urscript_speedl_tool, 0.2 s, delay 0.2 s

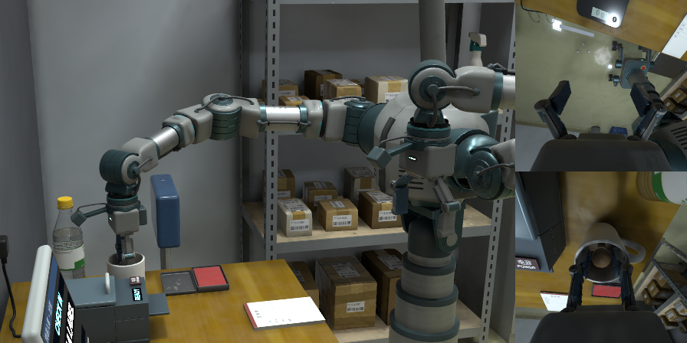R -278 613 1370, 0 100 0, -40 0 92, 36. L 256 383 1015, 0 100 0, -45 0 89, 96. Base. Camera 694, 0 28 96, 100 0 0

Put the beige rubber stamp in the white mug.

speedl(in_tool([0.002, 0.001, -0.144, 0.00, 0.00, 0.00]), a=5) # right
rq_move(160) # right
speedl(in_tool([0.000, 0.000, 0.000, 0.00, 0.00, 0.00]), a=5) # left
rq_move(0) # left
set_base([0.000, 0.000, 0.00])
